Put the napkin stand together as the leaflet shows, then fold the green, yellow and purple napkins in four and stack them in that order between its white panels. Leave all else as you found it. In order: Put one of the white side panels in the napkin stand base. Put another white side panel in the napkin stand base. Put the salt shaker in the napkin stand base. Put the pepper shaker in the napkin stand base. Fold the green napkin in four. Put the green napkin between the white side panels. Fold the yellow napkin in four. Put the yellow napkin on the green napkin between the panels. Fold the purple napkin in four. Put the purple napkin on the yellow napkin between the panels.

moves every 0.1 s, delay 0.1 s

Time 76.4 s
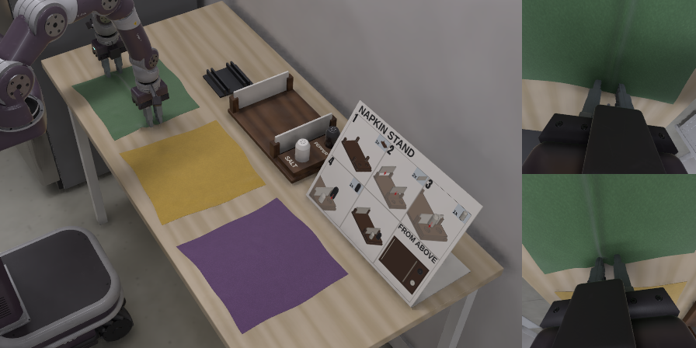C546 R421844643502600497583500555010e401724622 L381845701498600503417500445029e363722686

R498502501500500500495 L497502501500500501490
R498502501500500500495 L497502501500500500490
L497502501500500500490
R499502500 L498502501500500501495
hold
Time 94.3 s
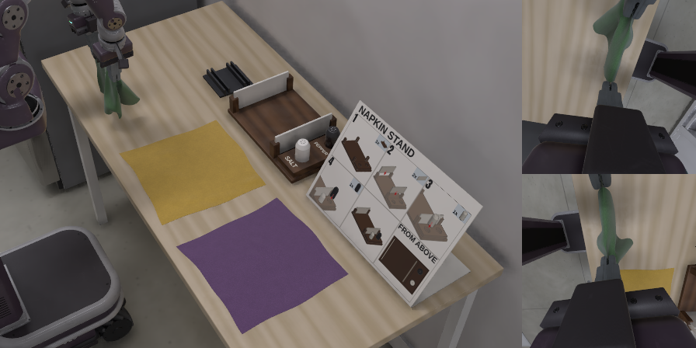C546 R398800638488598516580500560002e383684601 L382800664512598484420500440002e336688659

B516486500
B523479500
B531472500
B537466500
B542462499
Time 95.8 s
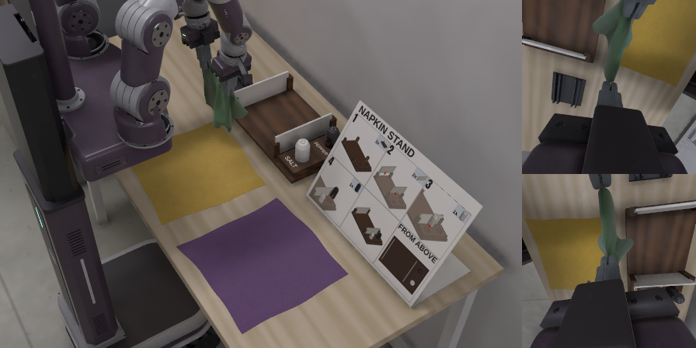C546 R479800624487598516580500560002e461684587 L463800649512598484420500440002e414688644

B518483500
B510491500
hold
hold
hold
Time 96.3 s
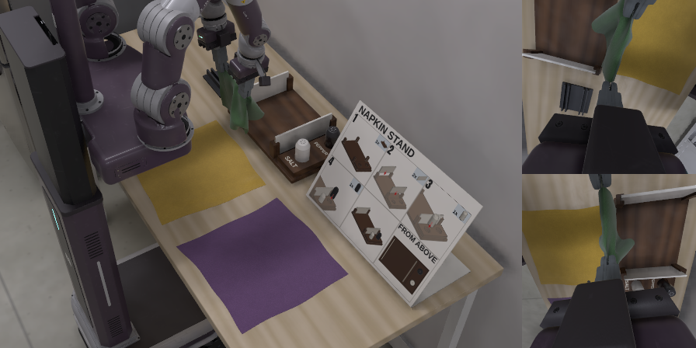C546 R487800622488598516580500560002e472684585 L471800648512598484420500440002e425688643

hold
hold
hold
hold
R498499499
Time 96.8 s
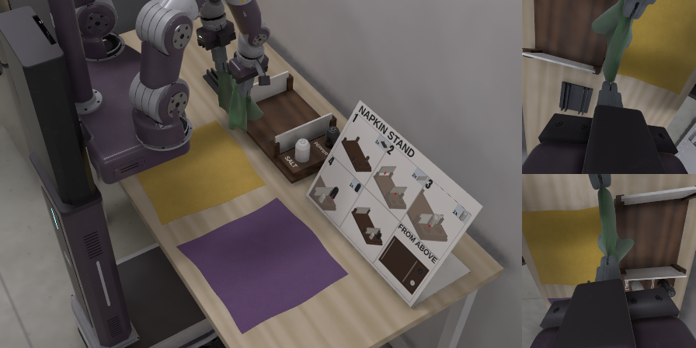C546 R488800622488598516580500560002e472684585 L472800648512598484420500440002e425688643

hold
hold
hold
hold
hold
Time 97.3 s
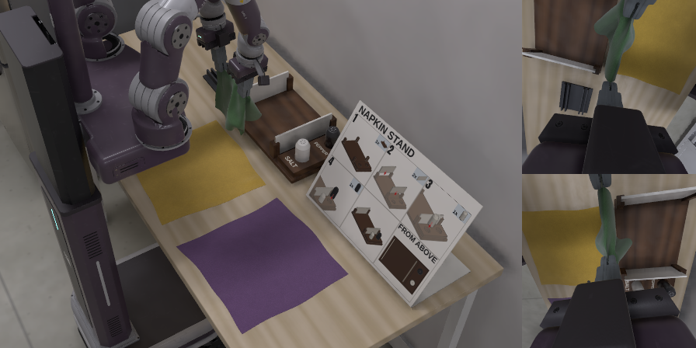C546 R487800622488598516580500560002e472684585 L471800648512598484420500440002e425688643

hold
hold
hold
hold
hold
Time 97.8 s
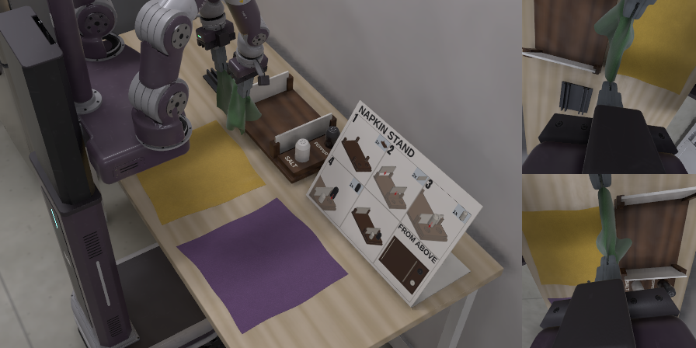C546 R487800622488598516580500560002e472684585 L471800648512598484420500440002e425688643

hold
hold
hold
hold
hold
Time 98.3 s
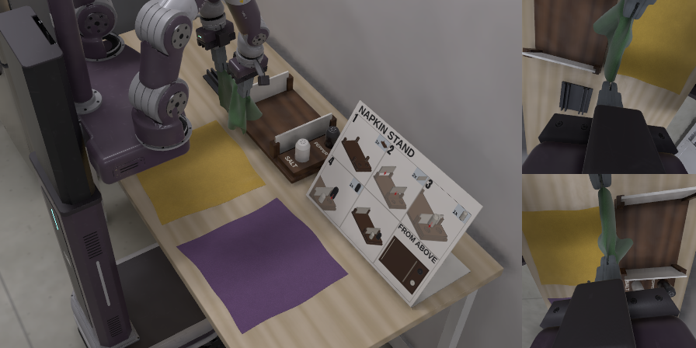C546 R487800622488598516580500560002e472684585 L471800648512598484420500440002e425688643

hold
hold
hold
hold
hold
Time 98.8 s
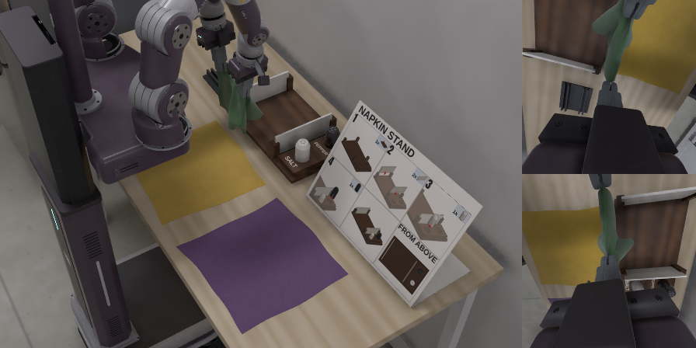C546 R487800622488598516580500560002e472684585 L471800648512598484420500440002e425688643

hold
hold
hold
hold
hold
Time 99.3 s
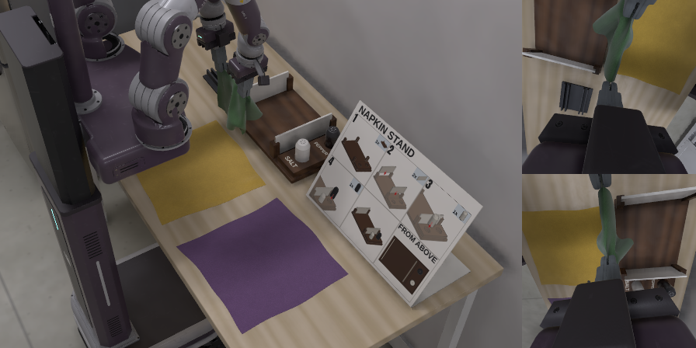C546 R487800622488598516580500560002e472684585 L471800648512598484420500440002e425688643

R504500496 L504500496
R510502492 L510502491
R519505486 L519505486
R526508483500499500500 L526508483500499500500
R528515488 L528514488
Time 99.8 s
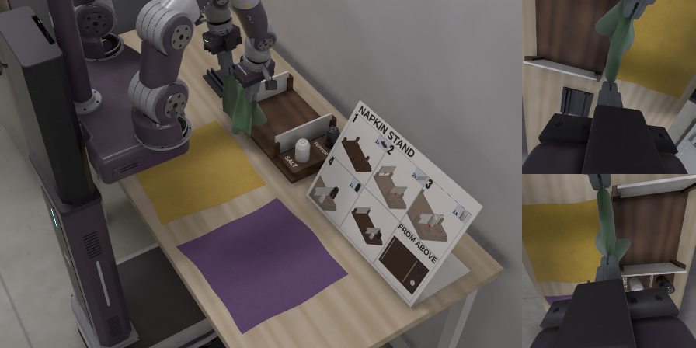C546 R495802617487598516580500561002e477687583 L479803643511598484420499440002e432691641

R527521496 L526521496
R525526505 L525526506
R524528513 L524528513
R525528516 L525528517
R525528517 L525528517
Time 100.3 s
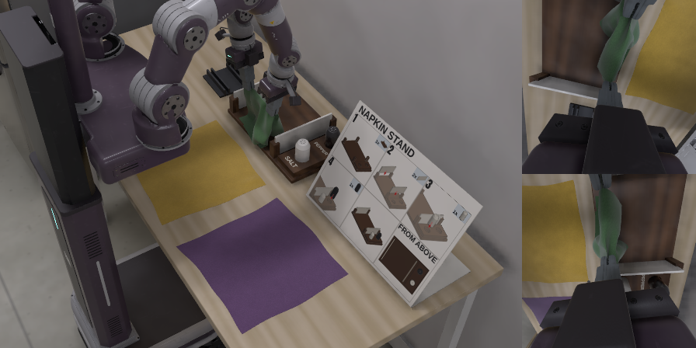C546 R510816620487598515579501561002e490700589 L493816646511598484420499440002e446705645

R525528517 L526527517
R526527518 L526527518
R526525518 L526526518
R526523518 L526524518
R526519518 L525519518
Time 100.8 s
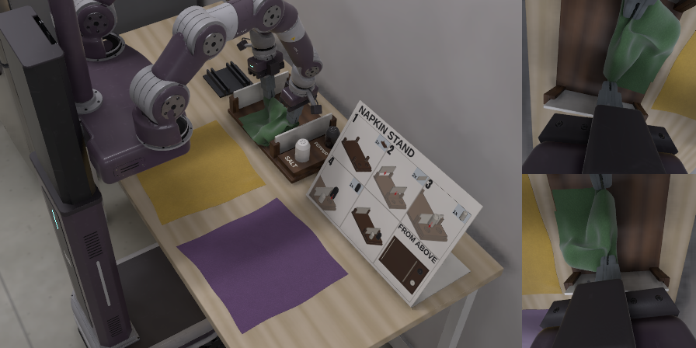C546 R523829629487598515579501561002e498715594 L507830654511598484420499440002e455720650

R525515517 L525515517
R521513514501500499500 L521513514
R516512511 L516512511
R509509507 L509509507
R503505503500500499521 L504505503500500499521
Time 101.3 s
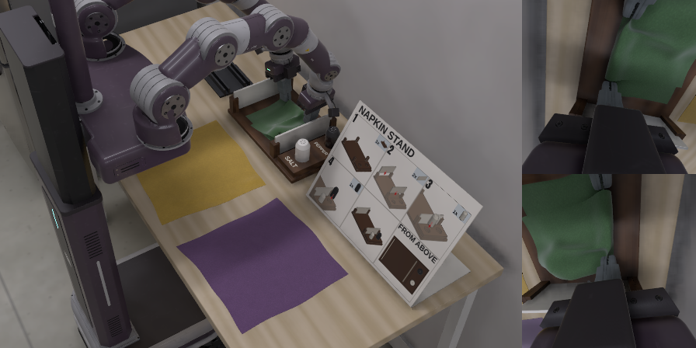C546 R535838636487598516579501561002e504732597 L518838662511598484420499440002e462736654

R501503501 L502502502
R501501502 L501499502
R501496502 L500496501
R499491501 L500491500
R498481499 L498481499
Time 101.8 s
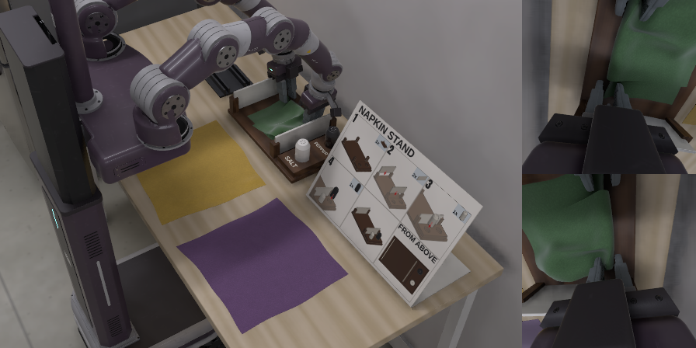C546 R536838637487598515579501561023e504733597 L519838663512598484420500440023e462737655

R497470498 L496470498
R493461493 L491461497
R488458487500500500503 L484458495500500500503
R484462479499501500500 L475462493501500501500
R480471472498502499503 L468471493502502502503
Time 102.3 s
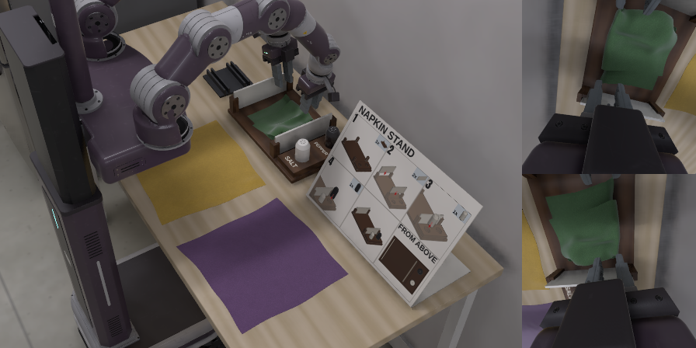C546 R531819632489598516580500561026e499713593 L513819661512598485421501439026e456717652

R478481464496503498500 L463481493504504503500
R477490459494504497504 L459490494505504504504
R477495456493505497500 L457495494506505505500
R477497454493505497504 L457497494506506506504
R477498455493505496500 L458498494506506505500
